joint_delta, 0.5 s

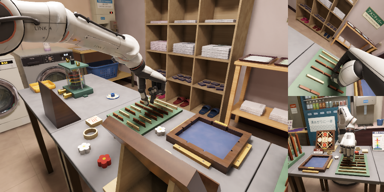R joints -17 28 81 -33 44 24, 773 183 67, 0 0 -100, 100 -9 0, 1, tips 21 50 177, 22 82 178, 9 62 106, -14 57 94, -30 56 84. Torso joints 303. Base. Camera 237 -324 416, 64 65 -40, 71 -71 -2

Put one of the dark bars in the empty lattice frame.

R495504532488458544499t500502500i500501500m500500500r500500500l500500500 B500500500
